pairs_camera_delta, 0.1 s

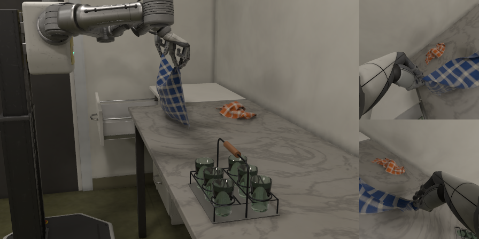R -1 -236 1728, 1 97 26, 99 -3 10, 0, tips 17 40 135, 26 54 136, 6 53 135, -11 46 60. L -86 -335 2041, 1 97 26, -98 5 -17, 0, tips 17 -44 135, 26 -53 135, 8 -52 136, -11 -47 61. Base. Camera 1319, 0 -96 -26

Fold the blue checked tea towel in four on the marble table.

R: position x=+8 y=-28 z=-24 rotation rx=-0.1 ry=-3.9 rz=-1.0 thumb thumb_x=+2 thumb_y=+18 thumb_z=-6 index index_x=-2 index_y=-7 index_z=-3 middle middle_x=+0 middle_y=-7 middle_z=-4 ring ring_x=+0 ring_y=+0 ring_z=+0 | L: position x=+5 y=-27 z=-8 rotation rx=+0.0 ry=-1.5 rz=-0.4 thumb thumb_x=+1 thumb_y=-16 thumb_z=-6 index index_x=-3 index_y=+9 index_z=-3 middle middle_x=-2 middle_y=+7 middle_z=-4 ring ring_x=+0 ring_y=+1 ring_z=+0 | base forward=+0 left=+0 turn_left=+0.0
